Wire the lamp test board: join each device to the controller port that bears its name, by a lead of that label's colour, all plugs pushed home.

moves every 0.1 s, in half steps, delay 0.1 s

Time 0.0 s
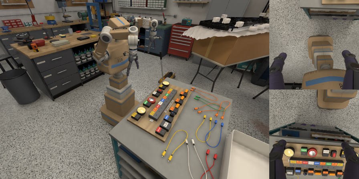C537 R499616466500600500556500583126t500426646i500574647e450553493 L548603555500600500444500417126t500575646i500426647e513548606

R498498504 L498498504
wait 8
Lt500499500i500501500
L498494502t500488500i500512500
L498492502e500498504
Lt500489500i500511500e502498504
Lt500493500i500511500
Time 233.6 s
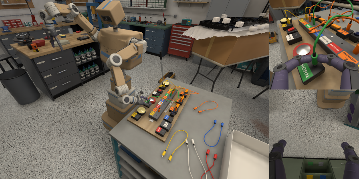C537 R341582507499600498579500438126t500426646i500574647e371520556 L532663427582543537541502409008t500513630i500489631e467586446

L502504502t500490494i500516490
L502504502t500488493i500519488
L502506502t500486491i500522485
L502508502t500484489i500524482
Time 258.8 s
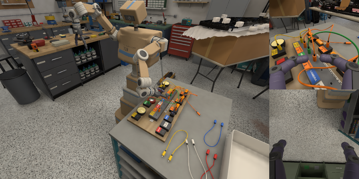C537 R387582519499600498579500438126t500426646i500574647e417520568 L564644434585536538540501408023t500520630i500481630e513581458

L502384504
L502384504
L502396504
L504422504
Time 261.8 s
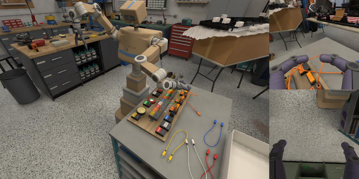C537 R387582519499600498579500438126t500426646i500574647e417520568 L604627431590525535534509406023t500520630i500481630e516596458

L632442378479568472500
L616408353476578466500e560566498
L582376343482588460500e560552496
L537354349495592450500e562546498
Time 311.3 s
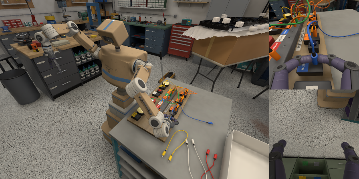C537 R349609462499600498579500439126t500426646i500574647e378547512 L566666388550542576582506443008t500514629i500490629e504597384

L500516504t500481487i500528478
L500520504
L502498500500500500500
L500498502
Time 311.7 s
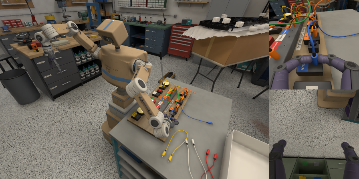C537 R349609463499600498579500439126t500426646i500574647e378547512 L566666389550542576582506443008t500514628i500490629e504597384

L500498502
hold
L500500504500502502500
hold
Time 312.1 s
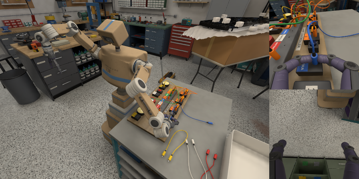C537 R349609462499600498579500439126t500426646i500574647e378547512 L566666388550542576582506443007t500513629i500489629e504597384

L500496502500500500500
hold
hold
hold
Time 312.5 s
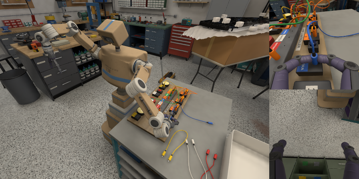C537 R349609462499600498579500439126t500426646i500574647e378547512 L566666388550542576582506443008t500513629i500489630e504597384

Lt500484489i500525481
L500498504t500493496i500512494
L498500504t500501500i500500501
Lt500503500i500498500
Lt500504500i500495500
Lt500506500i500492500
Lt500506501i500492501
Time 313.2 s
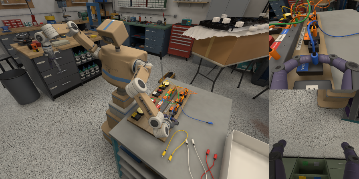C537 R349609462499600498579500439126t500426646i500574647e378547512 L566666388550542576582506443017t500518629i500485630e504597384

Lt500502501i500496501
hold
Lt500498500
hold
L498496500
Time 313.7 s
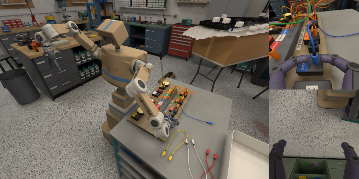C537 R349609462499600498579500439126t500426646i500574647e378547512 L566666389550542576582506443023t500520630i500481631e504597384

L496494498
L489482487
L481468474
L474448462
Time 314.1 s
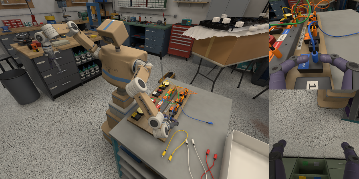C537 R349609462499600498579500439126t500426646i500574647e378547512 L564664386550542576582506442022t500520630i500481631e504597384

L470428459
L477410468
L484400482
L493412495
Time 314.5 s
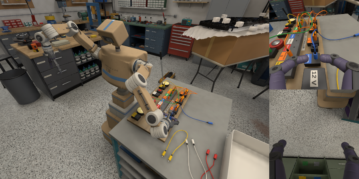C537 R349609462499600498579500439126t500426646i500574647e378547512 L559649378550543575582506442022t500520630i500481631e503590385

L498430500
L500458502
L500482504
hold
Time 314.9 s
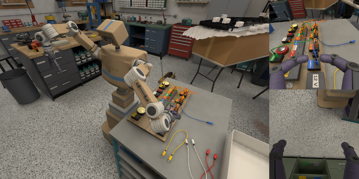C537 R349609462499600498579500439126t500426646i500574647e378547512 L558637377550543575582506443022t500520630i500481631e502582388

hold
hold
R500492504 L500490504
R500478504e503484494 L500478504e498486500
R502462504e502466496 L500462502e496468502
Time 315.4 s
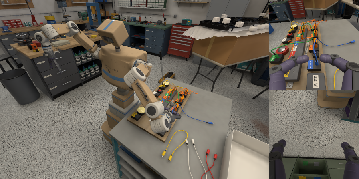C537 R349608462499600498579500438126t500426646i500574647e379545512 L558637378550542576582506443022t500520630i500481631e501581388

R501450506e503456494 L500448504e498456502
R501444506e513458485 L500442504500502502500e496454504
R500446504e512460483 L498444504e498456504
R500450502e507462485 L498448502500500500500e498460502
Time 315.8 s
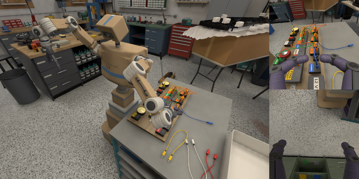C537 R350597462498600498579500439126t500426646i500574647e380535511 L559626378550543575581507442022t500520630i500481631e501571389

R500454502e503460490 L498450502e500460500
R500454504e501460494 L500450504e500460500
R500454504e501458494 L500450504e500460500
R500456504e499460492 L500452504e500462500
